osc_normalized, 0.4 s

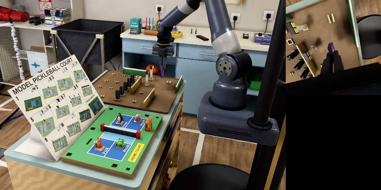R 414 -255 138, 0 -1 -100, -100 2 0, 7. Base. Camera 120 1118 656, 25 -86 -44, -96 -29 1

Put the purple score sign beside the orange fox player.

[0.140, 0.582, 0.027, 0.000, 0.000, 0.000, 0.99, 0.000, 0.000, 0.000]
